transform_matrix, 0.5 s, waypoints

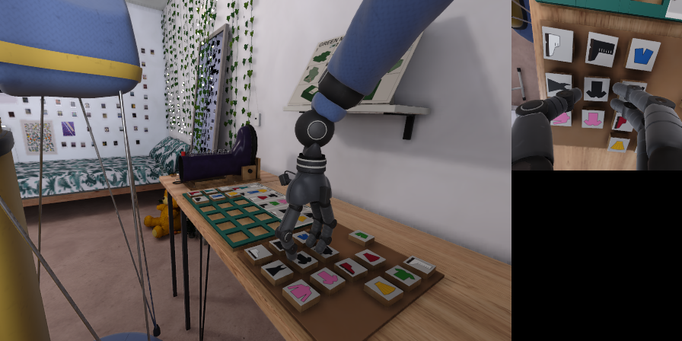R 394 -449 796, 1 0 -100, 99 -13 1, 51, tips 0 -37 176, 15 37 178, -15 36 178. Camera -17 -719 1083, 66 71 -23, 74 -68 4
matrix: 0.126 0.992 0.009 0.394 0.992 -0.126 -0.001 -0.449 0.000 0.009 -1.000 0.796; gripper: 0.051; thumb: 0.000 -0.037 0.176; index: 0.015 0.037 0.178; middle: -0.015 0.036 0.178

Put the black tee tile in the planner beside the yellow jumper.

matrix: 0.125 0.992 0.002 0.395 0.992 -0.125 -0.006 -0.448 -0.006 0.003 -1.000 0.773; gripper: 0.052; thumb: 0.000 -0.038 0.176; index: 0.015 0.036 0.178
